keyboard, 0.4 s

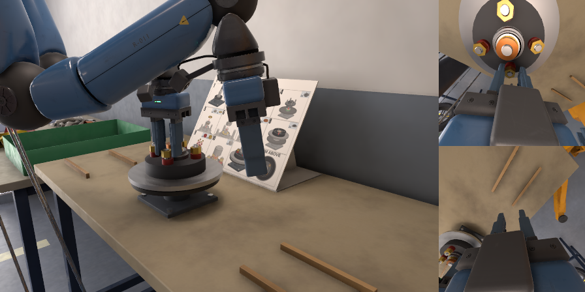R 48 154 470, 16 99 0, -6 1 -100, 31. L -114 201 713, 0 100 0, 90 0 -44, 31. Base. Camera 341, -1 26 96, 100 2 0

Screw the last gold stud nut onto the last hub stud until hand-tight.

L> q40
